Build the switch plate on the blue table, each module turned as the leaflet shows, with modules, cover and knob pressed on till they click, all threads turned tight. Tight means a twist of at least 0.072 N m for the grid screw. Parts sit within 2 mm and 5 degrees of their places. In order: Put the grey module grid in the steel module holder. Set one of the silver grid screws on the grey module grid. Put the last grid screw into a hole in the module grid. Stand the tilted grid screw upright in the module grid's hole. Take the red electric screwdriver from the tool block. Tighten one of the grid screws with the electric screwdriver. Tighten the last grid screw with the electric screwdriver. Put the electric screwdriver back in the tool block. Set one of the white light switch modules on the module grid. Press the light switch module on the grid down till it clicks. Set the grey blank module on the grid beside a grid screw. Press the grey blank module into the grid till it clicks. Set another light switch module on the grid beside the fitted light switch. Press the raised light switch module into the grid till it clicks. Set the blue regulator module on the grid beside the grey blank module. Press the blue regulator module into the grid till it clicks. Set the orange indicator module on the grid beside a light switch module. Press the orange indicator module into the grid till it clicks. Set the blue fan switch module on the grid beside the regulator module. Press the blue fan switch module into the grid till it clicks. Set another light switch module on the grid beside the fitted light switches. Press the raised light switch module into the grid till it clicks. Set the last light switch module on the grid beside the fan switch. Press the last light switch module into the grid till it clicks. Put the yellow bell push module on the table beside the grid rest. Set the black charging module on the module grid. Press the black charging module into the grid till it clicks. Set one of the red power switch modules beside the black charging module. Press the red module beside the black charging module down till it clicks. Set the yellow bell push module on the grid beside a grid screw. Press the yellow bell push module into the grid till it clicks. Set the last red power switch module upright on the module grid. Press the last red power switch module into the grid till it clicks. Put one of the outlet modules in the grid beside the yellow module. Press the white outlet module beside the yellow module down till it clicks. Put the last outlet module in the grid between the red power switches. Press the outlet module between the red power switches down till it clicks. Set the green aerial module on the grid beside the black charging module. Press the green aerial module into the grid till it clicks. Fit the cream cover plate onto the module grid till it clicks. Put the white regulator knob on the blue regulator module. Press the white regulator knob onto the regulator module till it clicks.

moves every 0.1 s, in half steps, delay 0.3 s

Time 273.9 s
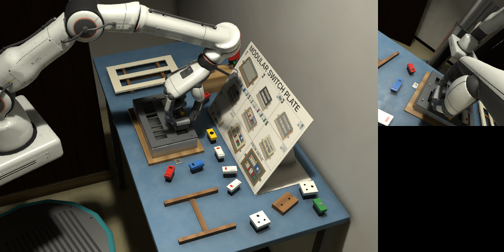C542 R495760547495600498405494470023t521535676i521595678m509564589r486560579l469560572e431668546

hold
hold
R496498502
hold
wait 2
